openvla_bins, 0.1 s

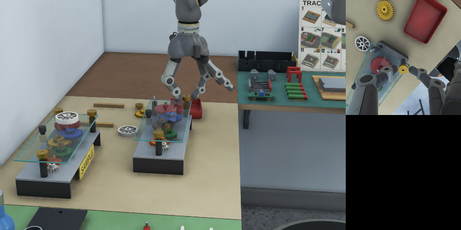R 40 -62 1454, -1 93 37, 92 -14 37, 28, tips 0 -27 176, 30 124 157, 0 24 178, -30 125 157. Base. Camera 603, 1 -93 -37

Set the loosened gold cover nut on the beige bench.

128 128 128 128 128 128 46 128 130 128 128 128 128 128 126 128 128 128 128 128 128 128
